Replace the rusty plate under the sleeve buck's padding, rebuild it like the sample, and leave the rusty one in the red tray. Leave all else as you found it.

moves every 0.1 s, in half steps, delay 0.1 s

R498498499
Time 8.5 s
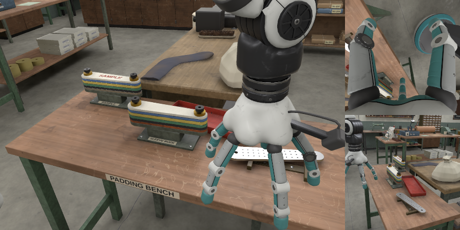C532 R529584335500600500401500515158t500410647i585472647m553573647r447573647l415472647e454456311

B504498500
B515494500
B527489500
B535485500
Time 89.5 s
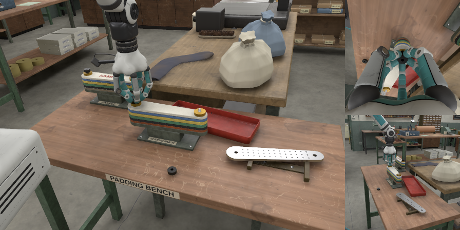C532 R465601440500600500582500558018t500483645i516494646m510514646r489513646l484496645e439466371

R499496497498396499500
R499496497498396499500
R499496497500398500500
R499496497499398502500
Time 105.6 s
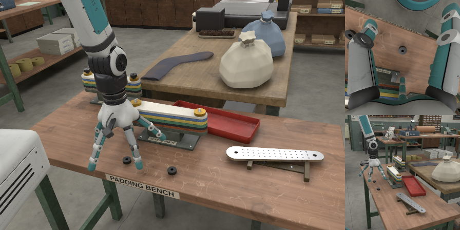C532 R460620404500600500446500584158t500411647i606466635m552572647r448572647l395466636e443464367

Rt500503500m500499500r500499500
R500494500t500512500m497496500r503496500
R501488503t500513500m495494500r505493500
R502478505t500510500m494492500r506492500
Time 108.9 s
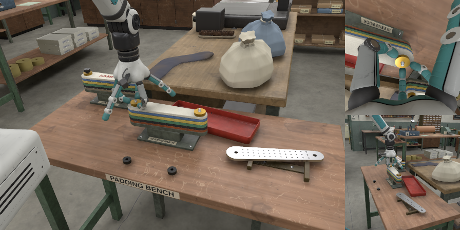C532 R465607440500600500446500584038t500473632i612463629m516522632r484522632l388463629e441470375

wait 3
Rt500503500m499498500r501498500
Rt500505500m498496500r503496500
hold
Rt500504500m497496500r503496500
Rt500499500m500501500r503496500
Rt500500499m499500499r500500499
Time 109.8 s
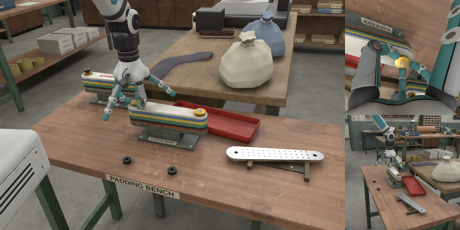C532 R465607440500600500446500584030t500477633i612463629m514519632r487518632l388463629e441470375

Rt500504497i497501503m497497497r502497497l503501503
Rt500508495i494502505m495494496r503496496l505502504
Rt500506497i494502505m497495498r503496498l506502505
Ri494502505m498495498l506502505
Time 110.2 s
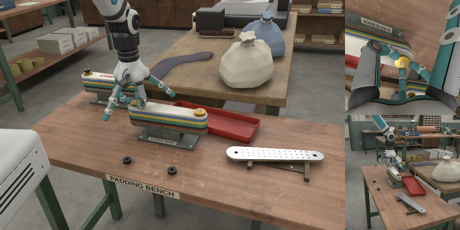C532 R465607440500600500446500584028t500478631i610464631m513519631r487517631l390464631e441470375

Ri494502505r503496498l506502505
R501496498t500506496i494502505m498495497l506502504
R501494498i494502504r503496497l506502504
R501488498i494502504m497494497l506502504
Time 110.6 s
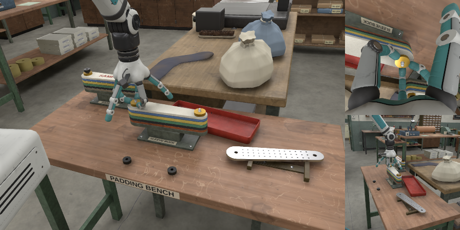C532 R465607440500600500446500584028t500478632i604466636m513518632r488517632l396466636e441470375

R499484497i494502504l507502504
R499482497t500507496i493502504l507502504
R501480498m497494496l506502504
R501476498l505502503
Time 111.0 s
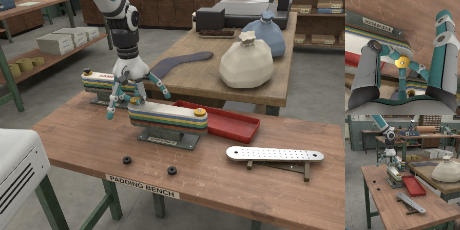C532 R465605440500600500446500584028t500478632i596468642m513518632r488517632l405469641e440469373

R501470498i497501502r504496497l505502503
R501456498t500507495i497502502
R500450491t500508495i497501501m496493496r504495497
R497458477i499501500
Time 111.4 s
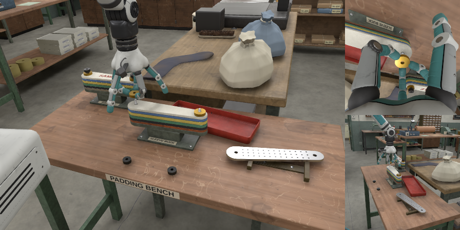C532 R465598440500600500446500584028t500478632i592470644m513518632r488517631l410471645e439465370

R494476460i499500500
R491492439r504495496
R489506418
R487514404
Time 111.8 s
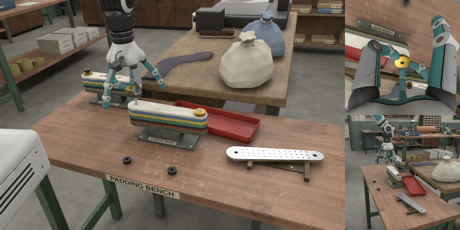C532 R464593432500600500446500584027t500478632i590471645m513518632r488517632l411471645e437459363

R484528405
R485550416
R491572432
R494588451
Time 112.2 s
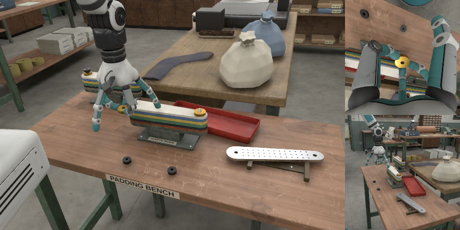C532 R461599413500600500446500584027t500478632i590471645m513518632r488517632l411471645e437455357

R495594467
R497592477
R499580482
R499562488
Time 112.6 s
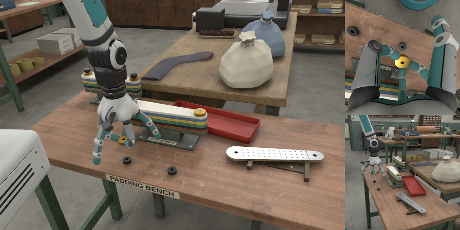C532 R460620405500600499446500584027t500478632i590471645m513518632r488517632l411471645e442464367

R500542496
R499526497
R501514498
R501506498
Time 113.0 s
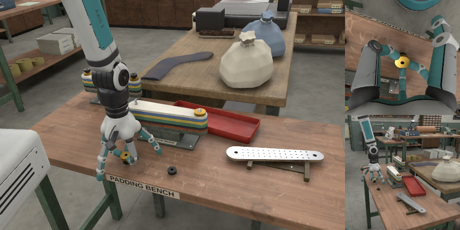C532 R459630403500600499446500584027t500478632i590471645m513518632r488517632l411471645e446471373

hold
hold
hold
Rt500505497m498496498r502497498
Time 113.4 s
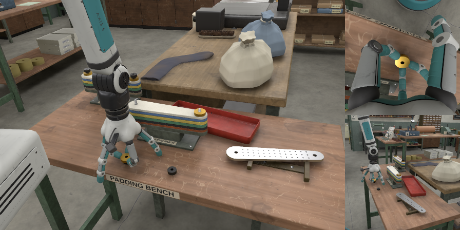C532 R460631403500600500446500584027t500478632i590471645m513518632r488517632l411471645e446472374

Rt500501500m500499500r500499500
Rt500499500m500501500r500501500
Rm500501500r500501500
Rt500499499m501501499r499501499
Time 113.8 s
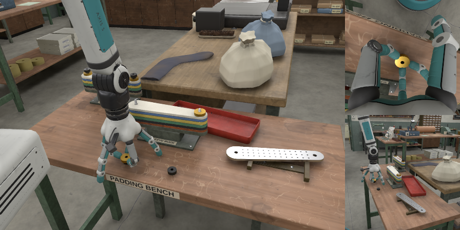C532 R460631403500600500446500584030t500476633i590471645m514519632r487517632l411471645e446472374

R501496498500502500500t500499499
R501488498t500496500m502503500r498503500
R501476498m502502500
R501456498t500498500i509497495l491497495
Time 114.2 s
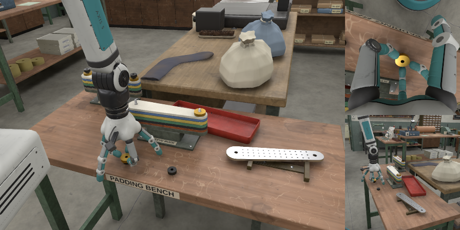C532 R460630403500600500446500584034t500474632i590471645m515520632r486519632l411471645e446471373

R504436500500498500500i513496492r499502500l485495492
R518418504i513496492r499501500l482494488
R532408508i513496491m500501501
R541406512t500500501i510497493r499501501l491497492
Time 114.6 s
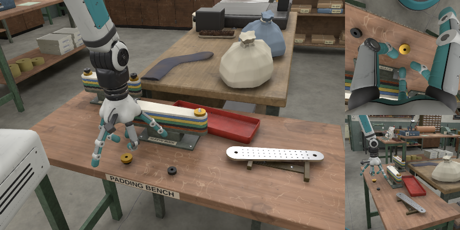C532 R462615404500600500446500584038t500473632i602467638m516521632r485521632l396466637e443462365

R546410514i508497493l493498494
R556422517500500500500i505498496l495498496
R568438520i503499497
R581462524
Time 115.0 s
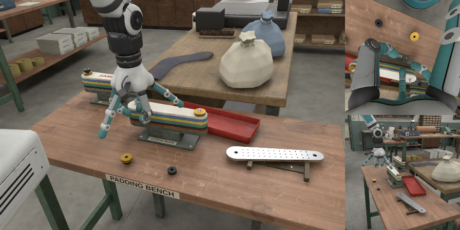C532 R473597408500600500446500584039t500473633i612464630m516522633r484522633l387464629e441454354

R591486528
R597502529
R599506529
R595506528
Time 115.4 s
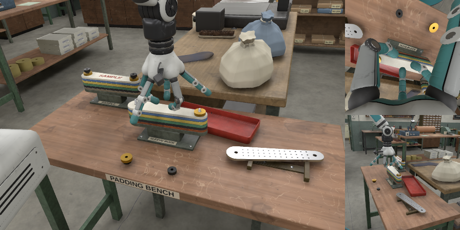C532 R493594414500600500446500584039t500473633i612463629m516522633r484522633l387463629e449458356

R589506527
R572512522
R551522514
R528534506
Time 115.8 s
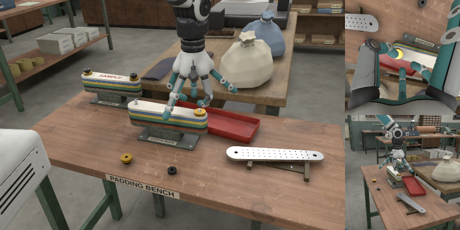C532 R511597420500600500446500584039t500473633i613463629m516522633r484522633l387463629e459467361

R510540502
R500534500
R498522499
R499516497
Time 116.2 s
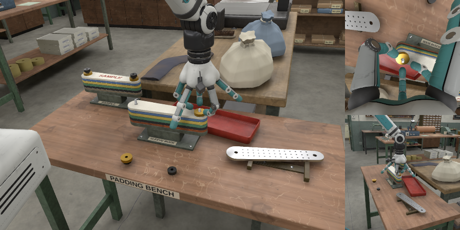C532 R513605421500600500446500584039t500473633i613463629m516522633r484522633l387463629e463473364

R499512497
R498506499
hold
hold
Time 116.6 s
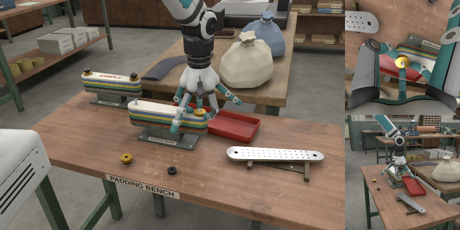C532 R513607421500600500446500584039t500473633i613463629m516522633r484522633l387463629e464475365

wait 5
Rt500504500m498497500r502497500
Rt500505500m497496500r503496500
Rt500505500m497496500r503496500
Rt500505500m497496500r503496500
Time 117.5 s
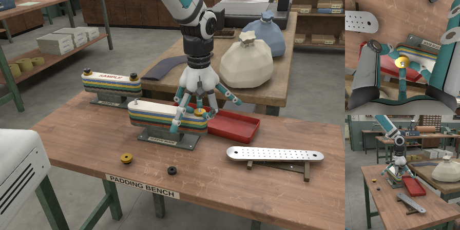C532 R513607421500600500446500584032t500477633i613463629m514520633r486520633l387463629e464475365

Rt500500499m499500500r503496500
Rt500503498i499500501m498497498r502497498
Rt500506495i495502505m496495495r504495495l503501503
Rt500509493i494502505m494492493r505493493l507502506
